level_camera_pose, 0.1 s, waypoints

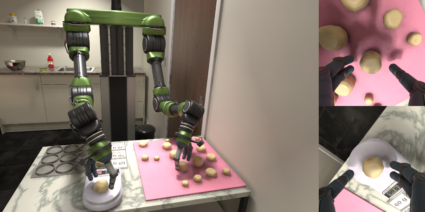R -183 477 582, 0 100 0, -85 0 53, 72, tips 0 -45 146, 12 44 147, -12 44 147. L 121 514 762, 0 100 0, -53 0 -85, 70, tips 0 44 145, 12 -43 147, -12 -44 146. Base. Camera 563, 1 32 95, 100 -4 0
R454619395500600500415500553072t500500500i500500500m500500500 L530628441500600500447500415070t500500500i500500500m500500500 B500500500

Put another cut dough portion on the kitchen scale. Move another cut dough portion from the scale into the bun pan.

R454624395500600500415500553044t500515500i500485500m500485500 L530633441500600500447500415043t500485500i500515500m500515500
